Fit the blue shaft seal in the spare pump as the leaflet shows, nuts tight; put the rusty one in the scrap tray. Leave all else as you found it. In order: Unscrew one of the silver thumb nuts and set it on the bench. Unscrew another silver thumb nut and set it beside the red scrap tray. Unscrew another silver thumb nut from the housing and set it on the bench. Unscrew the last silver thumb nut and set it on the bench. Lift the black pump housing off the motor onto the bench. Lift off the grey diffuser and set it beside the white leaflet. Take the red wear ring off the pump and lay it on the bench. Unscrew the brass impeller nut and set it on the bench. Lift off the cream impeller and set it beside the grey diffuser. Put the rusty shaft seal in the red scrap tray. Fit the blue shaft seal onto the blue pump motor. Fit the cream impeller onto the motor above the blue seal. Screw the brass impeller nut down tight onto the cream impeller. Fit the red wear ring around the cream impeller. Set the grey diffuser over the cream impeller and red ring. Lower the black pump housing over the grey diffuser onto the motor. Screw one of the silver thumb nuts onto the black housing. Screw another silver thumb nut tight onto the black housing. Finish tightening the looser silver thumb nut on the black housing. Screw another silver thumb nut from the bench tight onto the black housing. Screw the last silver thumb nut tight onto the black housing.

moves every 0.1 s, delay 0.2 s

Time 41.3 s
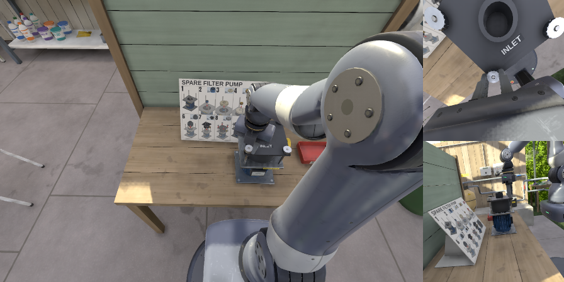C554 R526641343500600500595500469025e533528279

R500499501501440502500
R499499501500441502500
R499500501500442502500
R499499501500441502500
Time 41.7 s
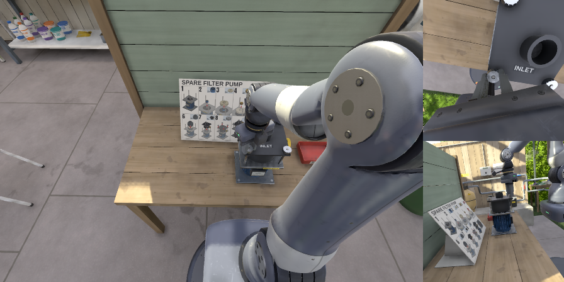C554 R526641343501600500583500555025e533528279

R499499501500442502500
R499499500500441502500
R499499500500441502500
R499499500500442502500
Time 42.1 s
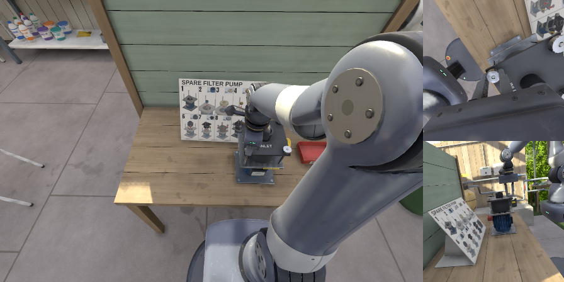C554 R527641343501600500509500600025e533528279

R499499500500442502500
R499499500500442501500
R499499499500444501500
R499499499500455501500
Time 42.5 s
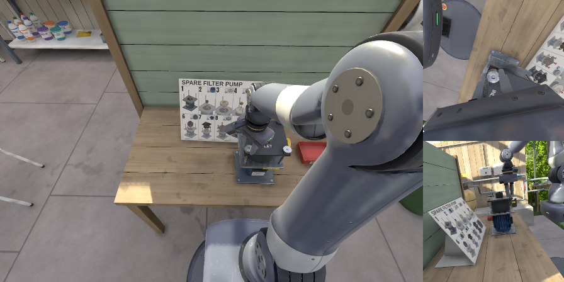C554 R526641344500600500428500570025e533528279

R499500499500471501500
R499500499500486501500
hold
hold
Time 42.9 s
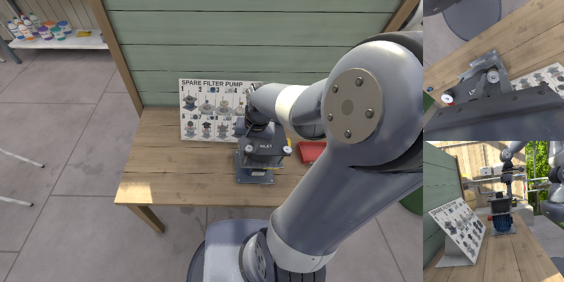C554 R526641344501600500402501519025e533528279

R499500499500510501511
R499500499500523501500
R500499499500539501500
R501499500500552500500
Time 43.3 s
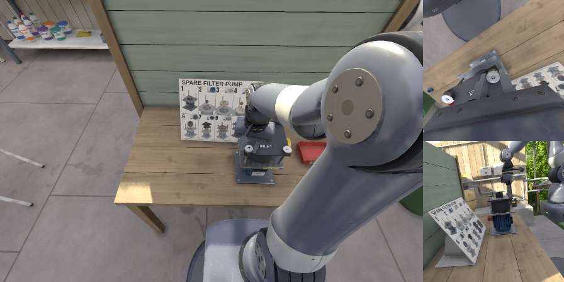C554 R526641344500600500404500527033e533528279

R501500500499557500500
R500500499499559500500
R500500499500559500500
R501500500500559500500
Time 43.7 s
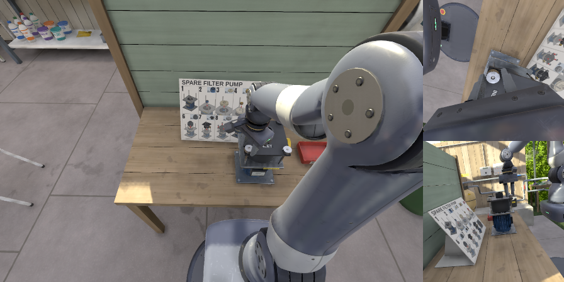C554 R526641344499600500451500587036e533528279

R501500500499558500500
R500500500499558499500
R500499499499559499500
R501499499500558500500
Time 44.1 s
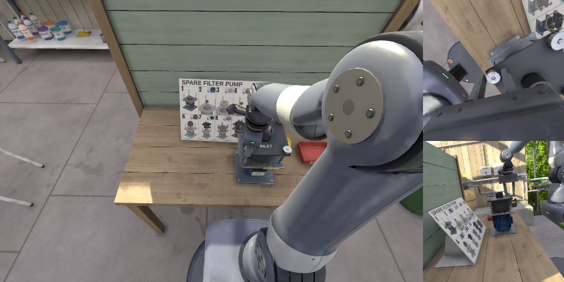C554 R526641344499600500537500593036e533528279

R501500500500559500500
R500500500499559500500
R500500500499559500500
R501499499500558500500
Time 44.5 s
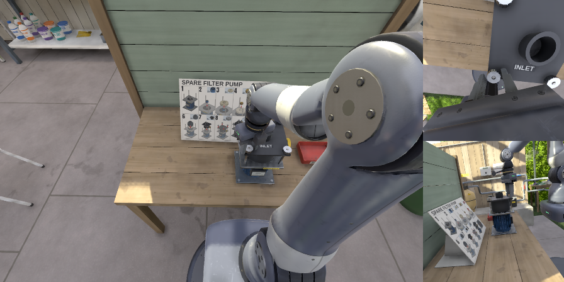C554 R526641344500600500596500529036e533528279

R501499499500559499500
R500500500499559499500
R500500500499559500500
R501500500500559500500
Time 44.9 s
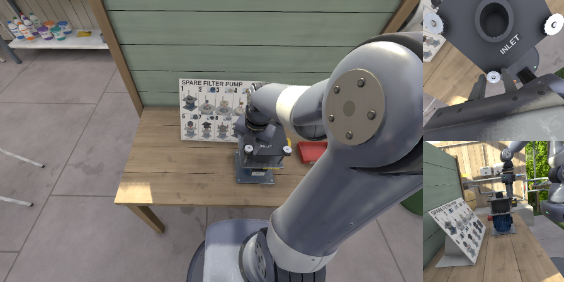C554 R526641343500600500583500444036e533528278

R501500499500559500500
R500500499500558500500
R500499500500558500500
R500499500499558499500
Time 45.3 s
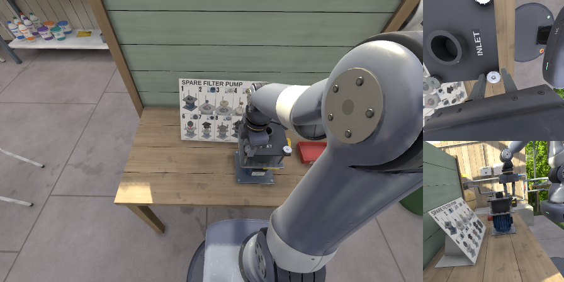C554 R526641343499600500508500400036e533528279

R501500500499558499500
R501500500500556500500
R501500499500545500500
R500499499500527500464
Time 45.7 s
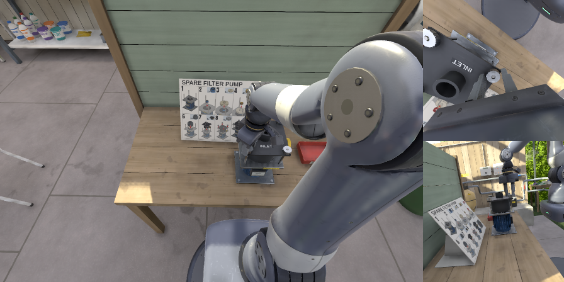C554 R526641344500600500428500431036e533528279

R500500500500504500500
R500500500500483500500
R500500500500463500500
R500500499500448501500
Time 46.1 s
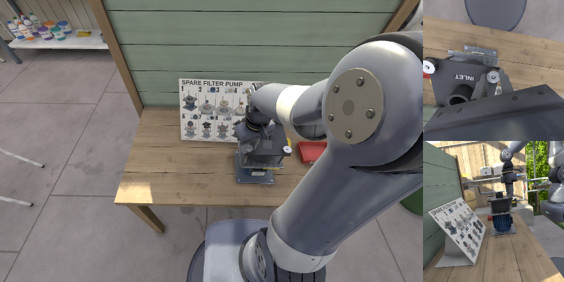C554 R526641344499600500412500453027e533528279

R500500500501442501500
R500500500501441501500
R500500500500441501500
R500500500501440501500
